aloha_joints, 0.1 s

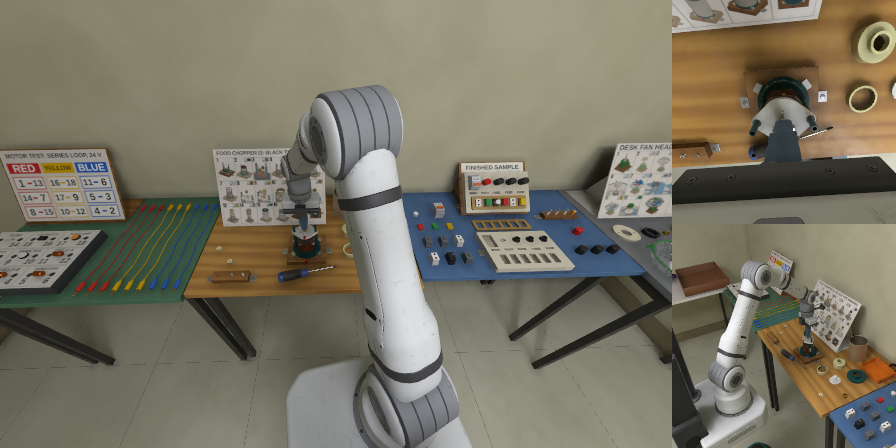R joints -13 29 102 0 49 23, 577 118 138, 0 0 -100, -17 -99 0, 0. Torso joints 477. Base. Camera 3 133 710, 69 -15 -71, -21 -98 0
[-0.225, 0.507, 1.786, -0.004, 0.847, 0.400, 0.00, 0.477, 0.000, 0.000, 0.000]

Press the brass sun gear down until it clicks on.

[-0.225, 0.517, 1.788, -0.004, 0.835, 0.401, 0.00, 0.477, 0.000, 0.000, 0.000]
